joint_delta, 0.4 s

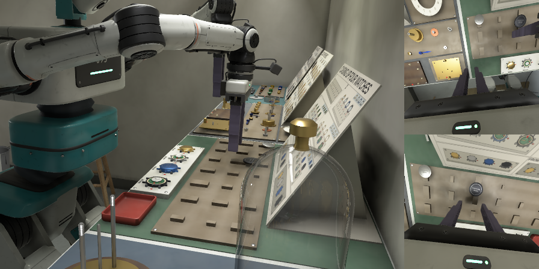R joints 107 -8 -102 60 -68 87 -118, 477 90 50, -1 0 -100, 8 -100 0, 58. L joints 124 64 -98 115 113 -104 57, 370 292 143, 1 0 -100, 8 -100 0, 19. Torso joints 268. Base. Camera 675 -837 332, -29 92 -27, 95 31 4

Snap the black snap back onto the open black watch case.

R473450494335486528393500 L500500500500500500500500 B500500500
